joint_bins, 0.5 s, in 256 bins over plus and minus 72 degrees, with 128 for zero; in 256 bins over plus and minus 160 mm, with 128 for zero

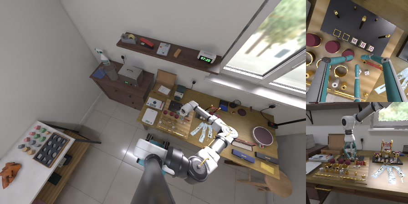R joints 67 39 -98 89 -115 66 -27, 502 -143 77, 10 -3 -99, -9 -100 2, 30, tips 0 -21 199, 18 11 199, -18 11 199. Torso joints 505. Base. Camera 34 17 1258, 39 17 -91, 38 -92 0

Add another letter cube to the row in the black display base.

121 137 125 140 113 123 143 43 128 128 128 128 128 128 128 128 128 128 128 128 128
